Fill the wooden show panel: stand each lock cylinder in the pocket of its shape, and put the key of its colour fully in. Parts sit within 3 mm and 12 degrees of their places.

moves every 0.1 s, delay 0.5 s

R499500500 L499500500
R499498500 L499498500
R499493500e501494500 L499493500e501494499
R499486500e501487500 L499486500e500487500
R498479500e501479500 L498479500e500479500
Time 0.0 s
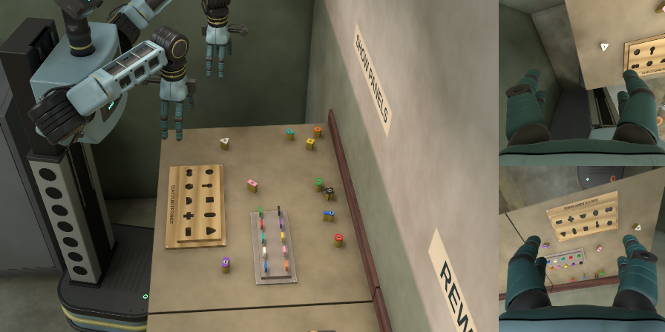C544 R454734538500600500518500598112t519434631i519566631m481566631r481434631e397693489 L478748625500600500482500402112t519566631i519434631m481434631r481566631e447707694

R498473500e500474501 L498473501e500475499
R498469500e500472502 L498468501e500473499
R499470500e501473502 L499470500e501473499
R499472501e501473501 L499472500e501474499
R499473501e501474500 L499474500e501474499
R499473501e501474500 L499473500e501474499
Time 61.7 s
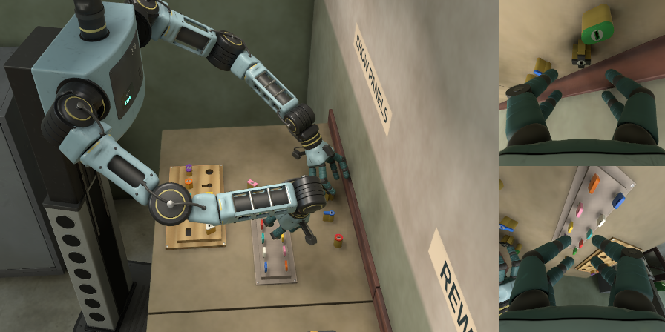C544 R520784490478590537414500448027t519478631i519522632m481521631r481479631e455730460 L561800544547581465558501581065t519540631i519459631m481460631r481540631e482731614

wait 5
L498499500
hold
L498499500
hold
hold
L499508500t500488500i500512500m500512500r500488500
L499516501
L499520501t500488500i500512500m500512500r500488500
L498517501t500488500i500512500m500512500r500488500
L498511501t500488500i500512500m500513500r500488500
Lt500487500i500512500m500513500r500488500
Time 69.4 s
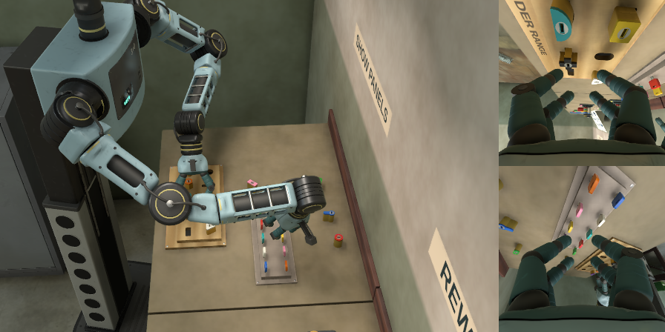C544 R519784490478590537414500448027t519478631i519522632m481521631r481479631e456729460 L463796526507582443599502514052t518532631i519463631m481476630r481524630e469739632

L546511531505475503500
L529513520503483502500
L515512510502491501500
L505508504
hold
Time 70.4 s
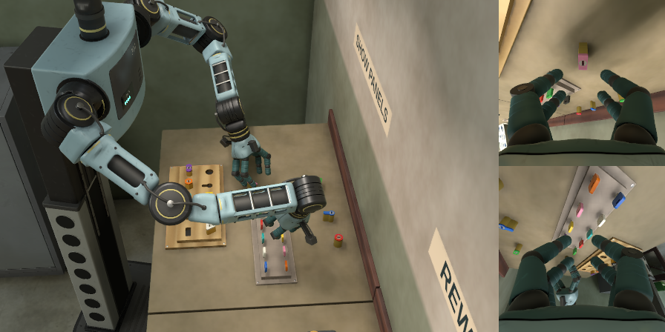C544 R520784490478590537414500448027t519478631i519522632m481521631r481479631e455730460 L504800552532591472565500576052t518534631i519466631m481467631r481533631e468733640

L499509501t500488500i500512500m500512500r500488500
L500517501
L500521501t500488500i500512500m500512500r500488500
L500518501t500487500i500513500m500513500r500488500
L499511501t500488500i500513500m500513500r500488500
Lt500497499i500504499m500504499r500496499
Lt500491496i500514495m500514495r500486495
Lt500486493i500522489m500521489r500479489
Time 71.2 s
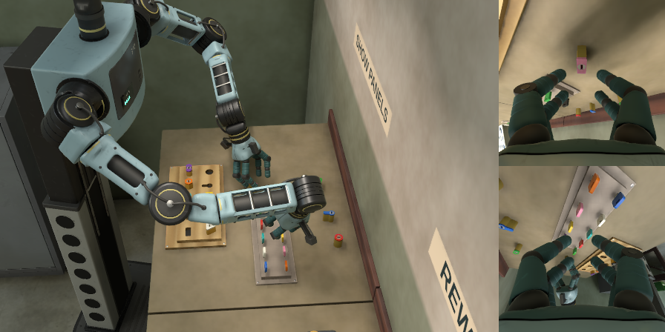C544 R520784490478590537414500448027t519478631i519522632m481521631r481479631e455730460 L505803552532591473565500576037t518526631i519473631m481474631r481526631e468734639

Lt500481491i500528485m500527485r500473485
Lm500520489r500480489
hold
L498498499
L495494496500502500500
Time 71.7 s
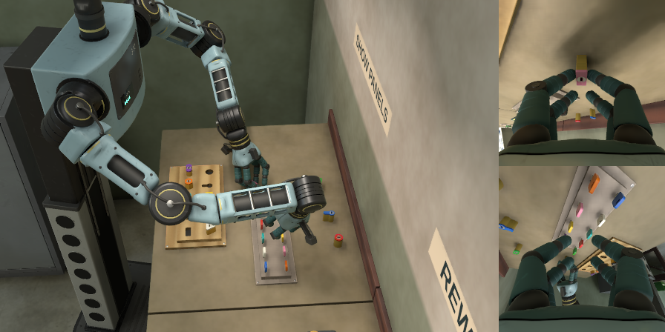C544 R520784490478590537414500448027t519478631i519522632m481521631r481479631e455730460 L505808552532591473565500576012t518514630i519485631m481487630r481513630e467736638

L490488490500505500500
L477480478500511500500
L464475465500517500500e511499486
L453479454500523500500
L448486449500526500500
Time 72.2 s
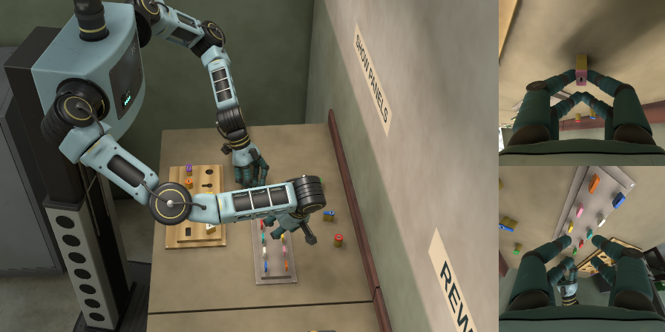C544 R520784490478590537414500448027t519478631i519522632m481521631r481479631e455730460 L504808552532591473565500576008t518511630i519487630m481495628r481505628e467736638

L445494447500528500500
L444497446500528500500e509512459
L444499446500528500500e509511454
L444499447500527500500e507509452
L448499452500526501500e504507453
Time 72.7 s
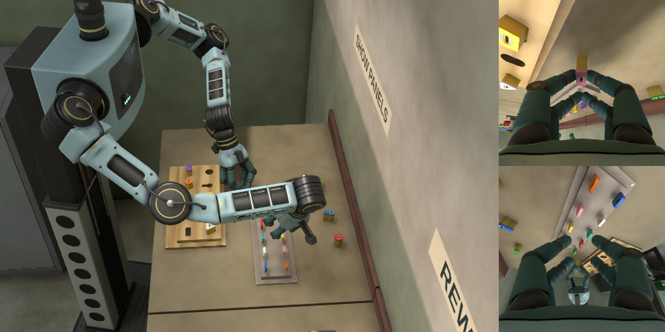C544 R520784490478590537414500448027t519478631i519522632m481521631r481479631e455729460 L492800540526591467580500561008t518511630i519487630m481495628r481505628e470736634

L454499458500523501500e502505457
L467501470499516500500e501503469
L479503482499510500500e499502481
L490504493
L495504498
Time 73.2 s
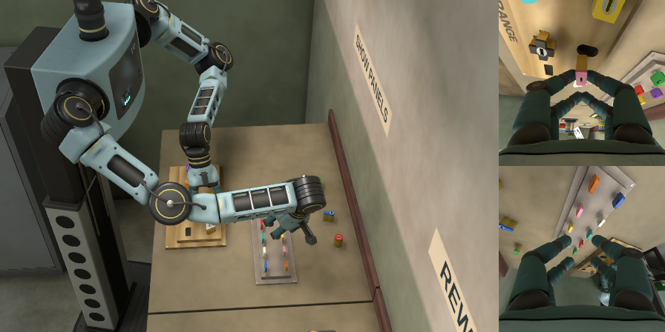C544 R520784490478590537414500448027t519478631i519522632m481521631r481479631e455729460 L468799517511591459597499524008t518511630i519487630m481495628r481505628e473741616

L499503501
hold
hold
hold
L499499501
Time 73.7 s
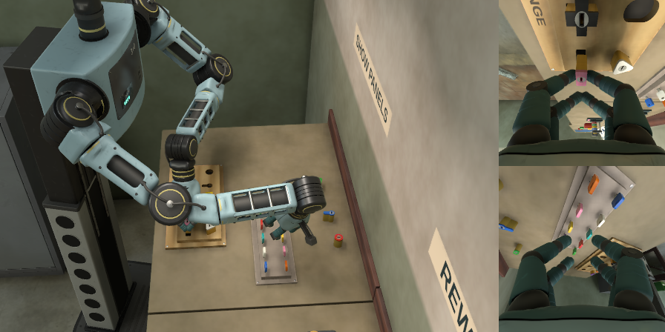C544 R520784490478590537414500448027t519478631i519522632m481521631r481479631e455729460 L457800506502591458600500505008t518511630i519487630m481495628r481505628e473743604

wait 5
L500500501
hold
hold
L499499501
hold
hold
L499500501500500501500
L499503500
L499504500500500502500
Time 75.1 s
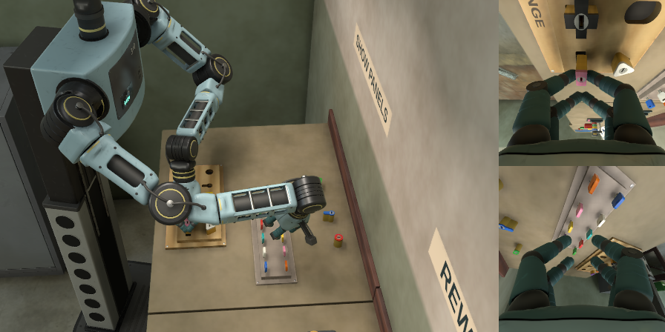C544 R520784490478590537414500448027t519478631i519522632m481521631r481479631e455729460 L457801506502591458600500505008t518511630i519487630m481495628r481505628e472743604

L498505500
L499505501
L499505501
L499505501
L499505501
L499505501
L499505501
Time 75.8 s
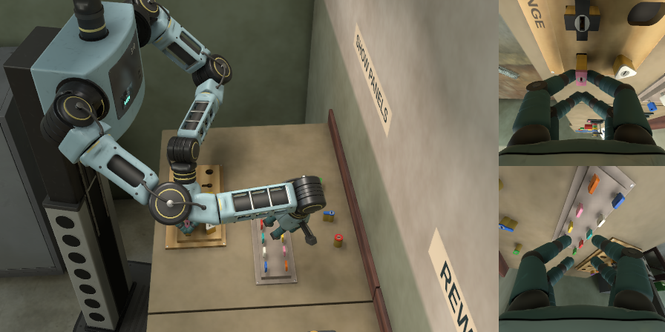C544 R520784490478590537414500448027t519478631i519522632m481521631r481479631e455729460 L457803506500591458600502505008t518511630i519487630m481495628r481505628e472744604

L499504501
hold
L499502501
hold
hold
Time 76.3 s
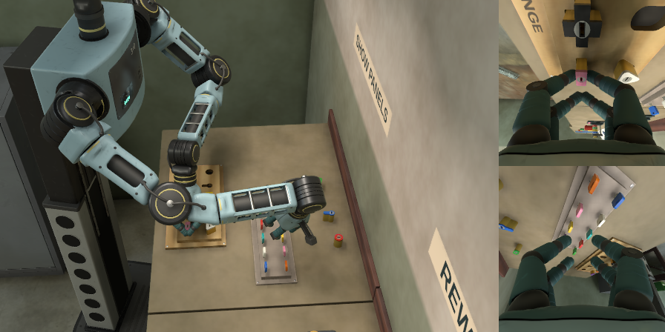C544 R519784490478590537414500448027t519478631i519522632m481521631r481479631e455729460 L457805506500591458600502505008t518511630i519487630m481495628r481505628e471744604

R501493498500504500500t500488500i500512499m500512500r500487500 L499501501t500492497i500514494m500510495r500490495
R503485495500509500500t500487500i500513499m500514500r500486500 L499499501t501500500i500500501m500501500r500501500
R506473489500518500500i500512500m500512500 L499495501t500502500i500498500m500498500r500502500
R508465485500525500500i500506500 L499489503t500504500i500496500m500496500r500504500
R511467481500530500500 L500479511500504500500t500511500i500490499m500487501r500512501
R512475480500533500500 L500469522500508500500t500525500i500476499m500473502r500526502
R513486479500534500500 L501463538500514499500t500524501i500476501m500471503r500529503e519475536
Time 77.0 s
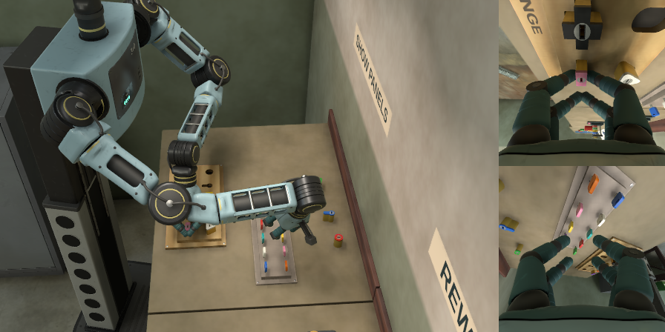C544 R520783490479590537413500450037t519473631i519526631m481526631r481475631e455729460 L457806506500591458600502505008t518512630i519487630m481495628r481506628e471745604

R513493479500534500500 L502460553500519499500i500483501m500477502
R513497478500534500500 L503462563500524500500
R513499478500534500500 L503467568500526500500i500497500m500494500r500506500
R512499478499535500500 L503477570500526500500
R512499477499535500500e490507495 L503486570500526500500
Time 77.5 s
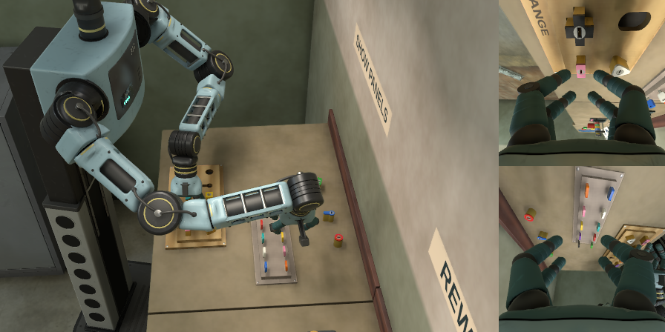C544 R525771482495590542401500488053t519465631i519534631m481535631r481466631e452728453 L457798510498591458600502499041t518529630i519472631m481478630r481522630e473742607

R512499476499534499500 L503494570501526500500m500499500
R512500476500534499500 L503498570501526500500r500501500
R512499477500532499500 L503499570500526500500
R510500479500529500500 L503499570500526500500
R507501485500522500500 L503500568500525500500
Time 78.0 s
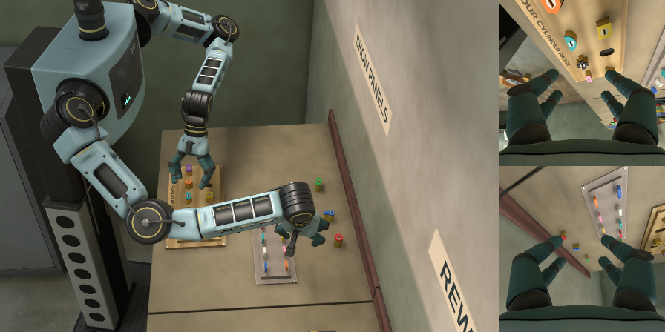C544 R531770472515591539407499538053t519465631i519535631m481535631r481466631e447730448 L459784537485591460594500466064t518540631i519460631m481461631r481539631e478728632

R504503491499514500500 L502500563500524500500
R501505496 L502500550500519500500
R500505498 L501500535501514501500
L501500520
L500500509
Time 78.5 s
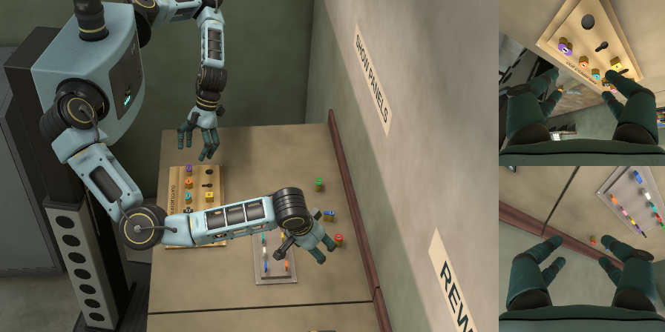C544 R537770462532591528435499576053t519465631i519535631m481535631r481466631e443732446 L460783567472591468575500434064t518540631i519460631m481460631r481540631e465713655

L499500503500501500500
hold
hold
hold
hold
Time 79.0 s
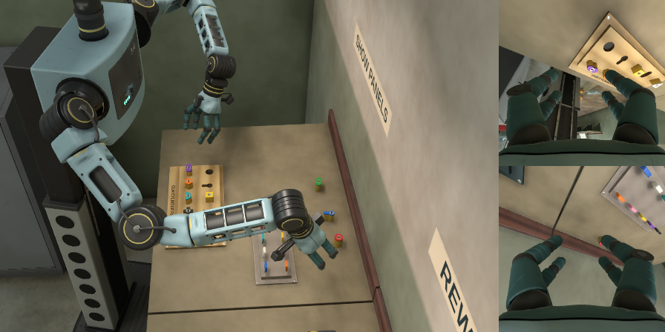C544 R538772460534591524442500581053t519465631i519535631m481535631r481466631e443732446 L461783584466591475558500419064t518540631i519460631m481460631r481540631e455706664

hold
L500500499
hold
hold
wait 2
B499499506
